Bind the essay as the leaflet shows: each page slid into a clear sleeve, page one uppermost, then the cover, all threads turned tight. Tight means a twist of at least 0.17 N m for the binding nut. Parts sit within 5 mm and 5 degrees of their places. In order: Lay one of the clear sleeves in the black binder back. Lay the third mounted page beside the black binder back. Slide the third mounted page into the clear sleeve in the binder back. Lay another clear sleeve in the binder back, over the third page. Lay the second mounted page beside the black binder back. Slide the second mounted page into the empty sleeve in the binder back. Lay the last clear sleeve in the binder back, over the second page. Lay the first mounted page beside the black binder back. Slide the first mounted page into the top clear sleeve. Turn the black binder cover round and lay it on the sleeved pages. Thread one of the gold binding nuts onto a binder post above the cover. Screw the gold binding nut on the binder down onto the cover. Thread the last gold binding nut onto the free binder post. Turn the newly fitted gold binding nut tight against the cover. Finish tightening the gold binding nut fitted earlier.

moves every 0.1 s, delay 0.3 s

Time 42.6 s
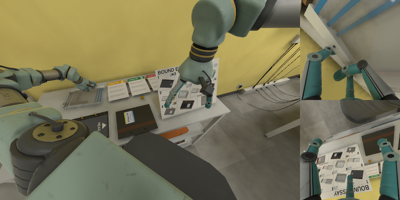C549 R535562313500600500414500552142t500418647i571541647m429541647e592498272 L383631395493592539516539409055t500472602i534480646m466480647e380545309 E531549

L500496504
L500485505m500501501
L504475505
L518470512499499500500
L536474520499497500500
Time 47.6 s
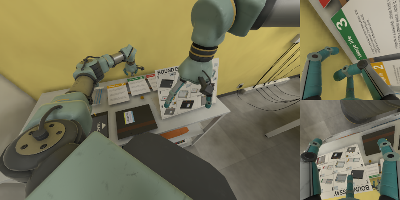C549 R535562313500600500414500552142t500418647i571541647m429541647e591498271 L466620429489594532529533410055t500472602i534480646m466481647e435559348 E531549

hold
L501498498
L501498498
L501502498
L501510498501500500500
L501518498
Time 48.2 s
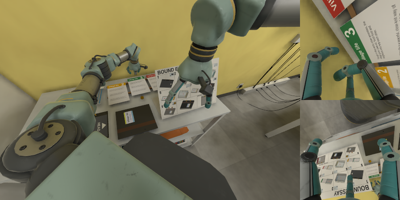C549 R535562313500600500414500552142t500418647i571541647m429541647e591497271 L470620432489594532529534410055t500472602i534480646m466481647e443558350 E531549

L501523497
L501523497
L500520498
L501514495
L503507490
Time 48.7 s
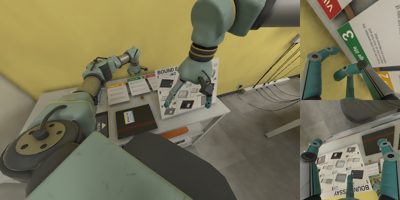C549 R535562313500600500414500552142t500418647i571541647m429541647e591498272 L471625432489594533529535411055t500472602i534480646m466481647e444561350 E531549

L504502485
L505499483
L505498482
L506498482
L506498482500500499500
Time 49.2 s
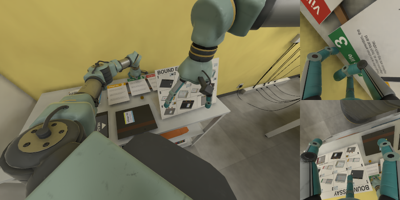C549 R535562313500600500414500552142t500418647i571541647m429541647e591497271 L471631430489594533529535411055t500472602i534480646m466481647e443564349 E531549

L505498482
L504498484
hold
L501498496
L500498502
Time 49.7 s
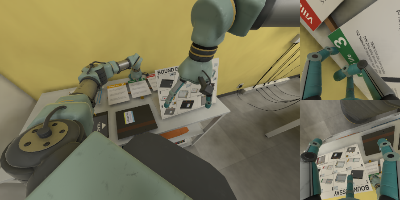C549 R535562313500600500414500552142t500418647i571541647m429541647e591498272 L474631423490594533529535411055t500472602i534480646m466481647e437564348 E531549

L499491504
L499478503
L496465495
L491455482
L487455473
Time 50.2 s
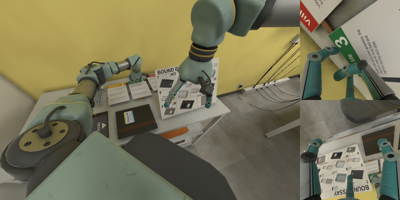C549 R535562313500600500414500552142t500418647i571541647m429541647e591498272 L474631422490594533529535411055t500472602i534480646m466481647e436564348 E531549

L487461470
L489473476
L494485485
hold
hold
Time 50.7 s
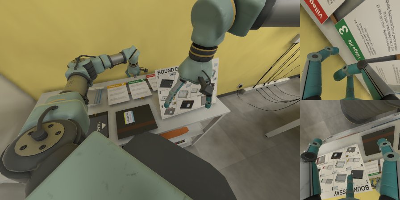C549 R535562313500600500414500552142t500418647i571541647m429541647e591498272 L471616416490594534529535411055t500472602i534480646m466481647e426556346 E531549

hold
hold
hold
hold
L500497499
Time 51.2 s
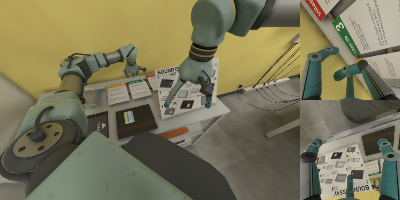C549 R535562313500600500414500552142t500418647i571541647m429541647e591498272 L469612413490594533529535411055t500472602i534480646m466481647e423554345 E531549

hold
hold
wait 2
R506496501500493499500t500508500i493496500m507496500 L505488493501499499500t500526531i494503501m506503500
R513494503500485499500t500512500i490494500m510494500 L509477487501497498500t500562543i501500500m500499499
R522490506501475498500t500511500i490494500m510494500 L516462479502496496500t500562536i501499500
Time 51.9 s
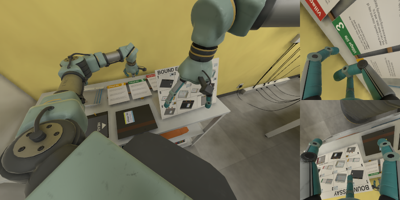C549 R535562313500600500414500552142t500418647i571541647m429541647e591498272 L469612413490594533529535411055t500472602i534480646m466481647e423554345 E531549

R528487506501467497500t500508499i491495499m509495499 L520451472502494495500t500537515m497498500
R533485506501461496500t500506500i491495500m509495500 L525443467503493494500t500516503
R535484505500458496500t500505500i491495500m509495500 L527438463503493494500
R534485503499456495500t500506500i490494500m510494500 L529437461503493493500
R534486501499456495500t500507500i490494500m510494500 L531437460502492493500t500503500
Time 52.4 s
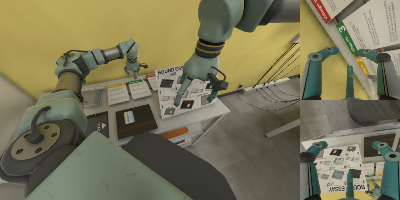C549 R540560315502600500405502531120t500431647i559534647m441534647e593496269 L473603408492594534534535413058t500533646i534480647m466480646e422550345 E531549

R532487498499455495500t500508500i490494500m510494500 L533439458502492492500
R531488495498455495500t500508500i490494500m510494500 L534440456501492491500
R529490491498455494500t500508500i490494500m510494500 L536443454501492491500
R527491488497455494500t500508500i489494500m511494500 L537446452501491490500e522467503
R525492486497455494500t500508500i489494500m511494500 L539450450501490490500
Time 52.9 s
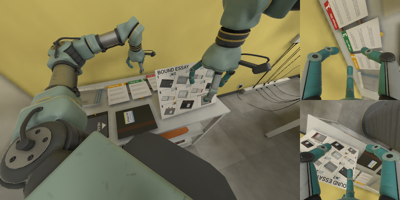C549 R554554317507600502405508471091t500442647i544525647m456525647e597492263 L485578393497593538546535418064t500540646i534480646m465480647e423539345 E531549

R524493484496455494500t500511500i489494500m511494500 L541454448500490489500e528466502
R522495481496455494500t500512500i489494500m511494500 L543460445499490489500e533471503
R520498478495456494500t500512500i489494500m511494500 L545466442499490488500e537474503
R519500475494456493500t500512500i489493500m511493500 L547475440498489487500e540478503
R517503472494456493500t500513500i489494500m511494500 L548483439497489487500
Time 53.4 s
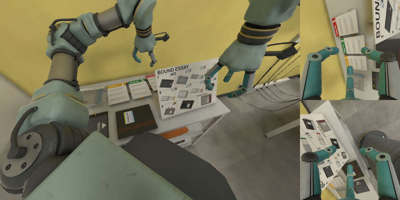C549 R565551313513599505441511420058t500455647i529517647m471517647e602489256 L500557374506592540561528426064t500540646i534480646m465480647e431526346 E531549

R515505469494456493500t500513500i494497500m506497500 L549494438496489487500
R514508467493456493500t500513500i496497499m504497499 L549503438496489487500
R512511464492456493500t500508500i498498499m502498499 L548514440495489487500e557506504
R511513462492457493500t500506496i489493494m511493494 L546521443495490488500e557512503
R508515462492459493500t500504500i499500500m501500500 L541525449494491489500e553516501
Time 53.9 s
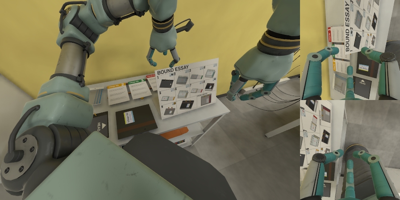C549 R573552304518598507500507400022t500475647i514508647m486508647e608488247 L519548351516591539575515436064t500540646i534480646m465480647e447517347 E531549

R506514464493463493500t500507497i493496496m507496496 L535526456495492491500e546515500
R504513470494470494500t500514494i486492491m514492491 L526523466495494493500
R502510477495478496500t500500501i504502502m496502502 L519518474496496495500
R500506486496487498500t500500501i498500499m502500499 L511511484
Rt500496503i505504503m495504503 L505505492499499498500
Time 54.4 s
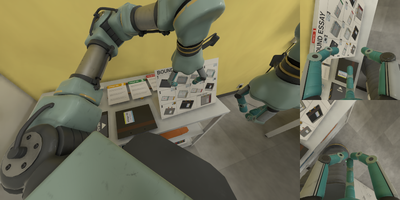C549 R577557290523597509556494417005t500486645i508505645m492505645e614488237 L537555329525590536584498446064t500540646i534480646m465480647e469520348 E531549

R499500497i504503502m496503502
hold
hold
hold
hold
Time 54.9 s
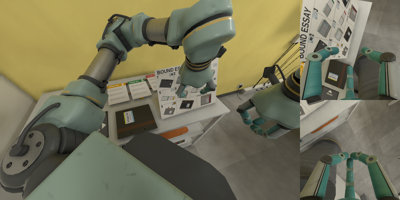C549 R578560284525596509571488431007t500487646i510505646m490505646e615488235 L543561322528590534586492450064t500540646i534480646m465480647e477523348 E531549

R499498499 L498499500
L498500500
hold
R498498499
hold
hold
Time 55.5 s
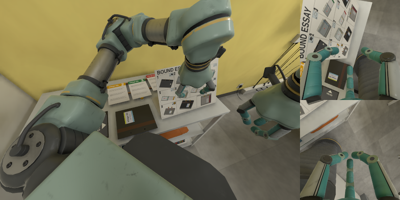C549 R578560284525596509571488431010t500486647i511506646m489506646e616488234 L543561322528590534586492450064t500540646i534480646m465480647e476523348 E531549

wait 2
B500500506
B499501517
R499499499 B498502529
B497503540
B497503551
B497503561
